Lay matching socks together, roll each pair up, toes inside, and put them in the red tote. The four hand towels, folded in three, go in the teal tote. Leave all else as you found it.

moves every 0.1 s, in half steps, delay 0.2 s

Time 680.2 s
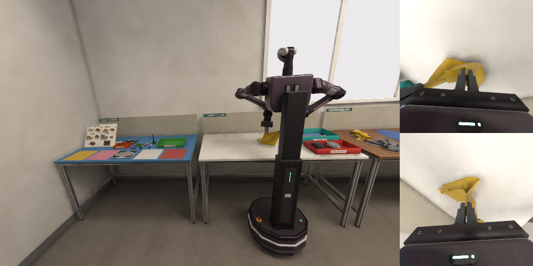C517 R707635649455578543466530411003e799535602 L673635650509598518414498552005e605528659

R502552470493496510500 L484562465490514507500e507542490
R503550472494496510500e492526494 L484558471492514508500e517530493
R506546476494498510500e494530487 L484556473492514508500e519526495
R506544478496498507500 L485554475492514508500e521526494
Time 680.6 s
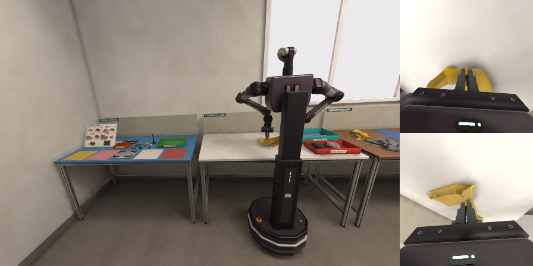C517 R705646642447577536468522408003e797540603 L672648643508599510420500560005e605539657

R505542482496498507500 L485552477493514510500e525526493
R506538484496498507500 L484550482493512510500e527526492
R506538486496498507500 L484548482494512510500e527524492
R507530490497500505500 L484538486494512510500
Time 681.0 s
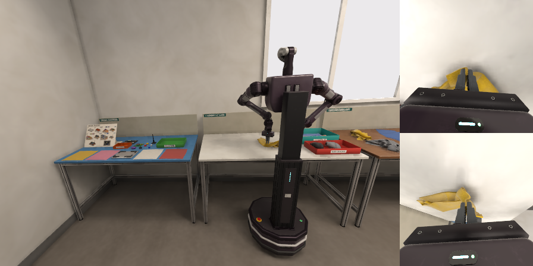C517 R705656637441574532469516406003e794547603 L672658638504600504426501567005e610544655

R508518492499500502500 L485528490496510507500
R509508495 L484518496
L484508496500502506500
R511498501500502500500
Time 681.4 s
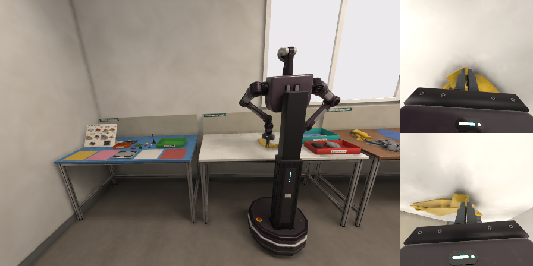C517 R704662635438573529470513405003e791551604 L672665636502600500430501571005e614548654

L485504498
L499498498500500500500
hold
R508496500 L491502498
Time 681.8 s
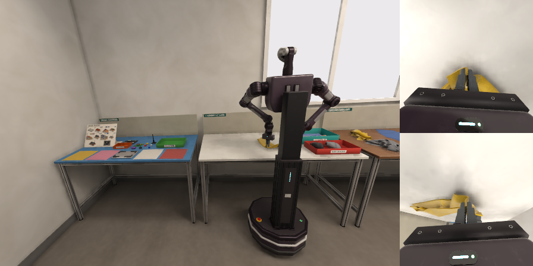C517 R704663635438573529470513405003e791551604 L672665636502600500430501571005e615549654

hold
L498498499500500500500
hold
hold
L493502498
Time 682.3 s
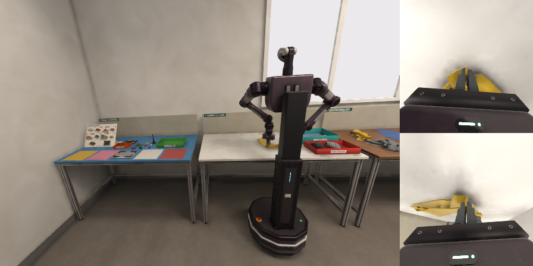C517 R705663635438573529470513405003e791551604 L673664636503600501429502570005e614549654

L493502498501500502525
L493502498501502502500
hold
hold
hold
